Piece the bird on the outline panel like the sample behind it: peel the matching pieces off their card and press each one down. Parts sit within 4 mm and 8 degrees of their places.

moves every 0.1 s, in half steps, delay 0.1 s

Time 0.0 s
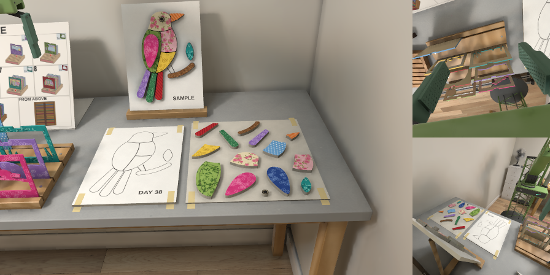C534 R386565431500600500600500499104e399457325

hold
B500500495
B500500482
B500500465
B500500451
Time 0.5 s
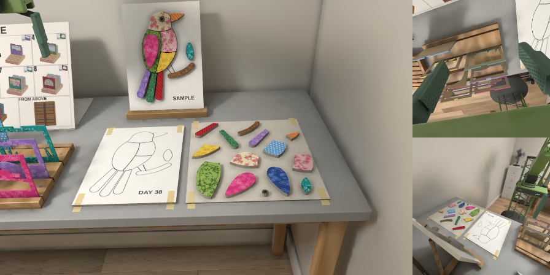C534 R395565432500600500600500496104e402457325

B500500441
B500500435
B500500435
B500500440
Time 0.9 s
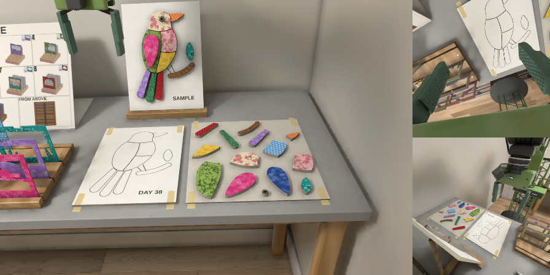C534 R446565430500600500597500475104e433457325

B500500451
B500500465
B500500482
hold
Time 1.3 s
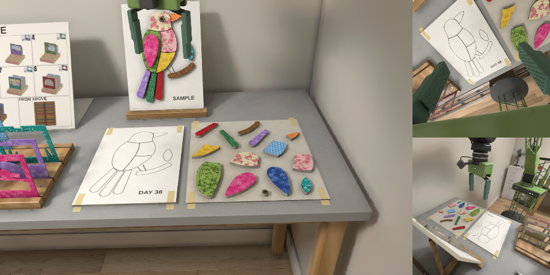C534 R473565425500600500594500465104e447457322

hold
hold
hold
R499500498
R492504491
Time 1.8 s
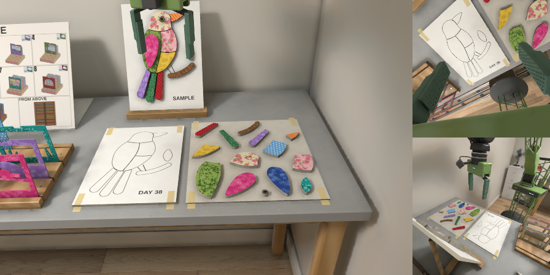C534 R473565425500600500593500465104e448457321

R482510478
R469516461
R457522446
R448526431
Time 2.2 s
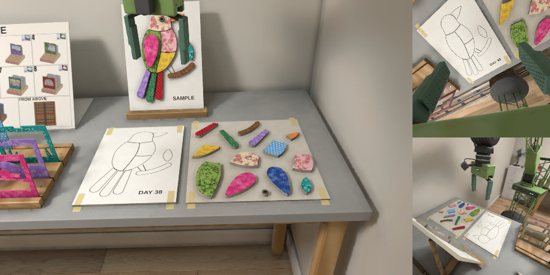C534 R469567421500600500593500465104e446454319

R439532420
R435534418
R433536419
R435536418
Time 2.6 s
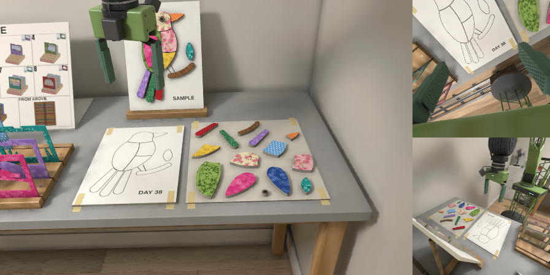C534 R455575402500600501593500464104e437443309

R436534420
R444532429
R453532442
R468524459
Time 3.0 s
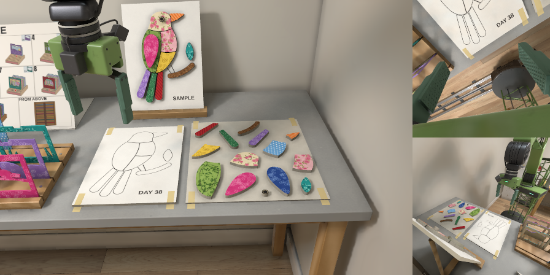C534 R443582387500600501593500465104e432439304

R480516475
R490508487
hold
hold
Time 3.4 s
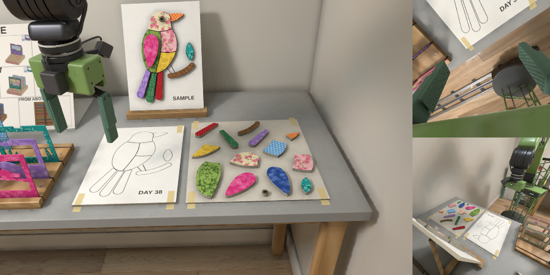C534 R438586381500600500593500464104e429437302

hold
R511506507500496500500
R521512515500492500500
R538520528500486500500
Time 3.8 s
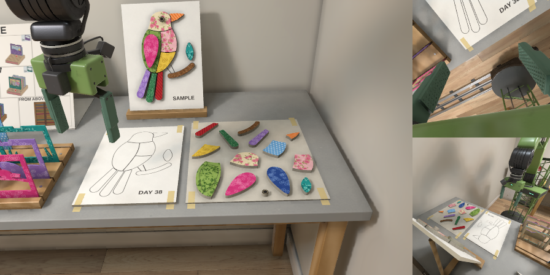C534 R439586382500600500594500466104e430438303

R552524538500480500478
R568534549500480500500
R577544556500480500460
R581550558500478500469
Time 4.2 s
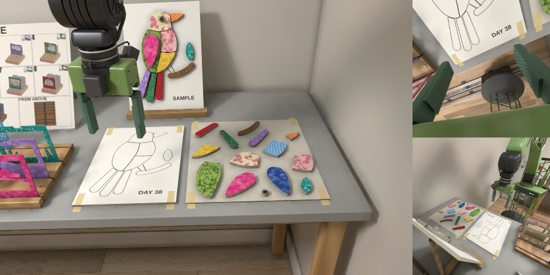C534 R452593391500600500598500480084e437445310

R581550558502478499461
R581548558502478499500
R578548558500478500478
R581548558500480500500
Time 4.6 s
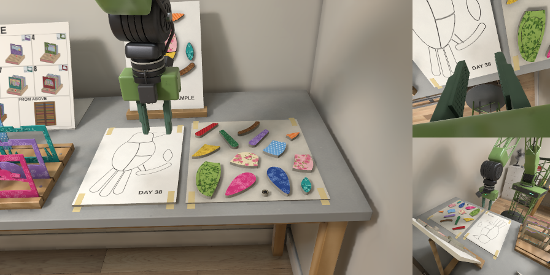C534 R469603403500600500600500497036e448458322

R581546558502480499500
R580542556502480499500
R578540558502478499500
R579538559502478499500
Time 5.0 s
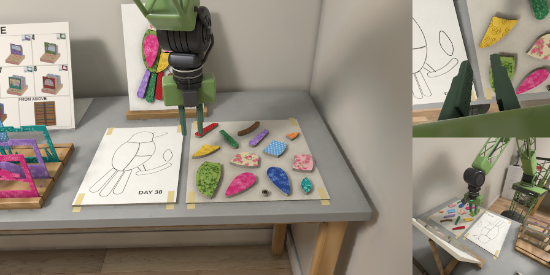C534 R487613416500600499599500512027e459472332

R578538558502480499500
R571538550502480499500
R556534541502480499500
R540526530502482499500
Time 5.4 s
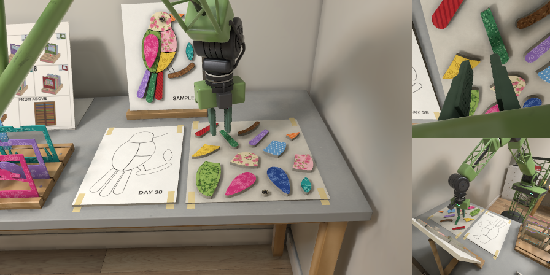C534 R503622428500600500596500528027e470488339

R525518517500486500500
R511508510
R502502503
hold
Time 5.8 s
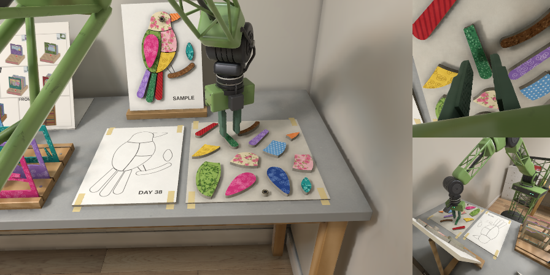C534 R508625431500600500593500536027e474496342

hold
R498512501
R498524501
R498528501
R500520500
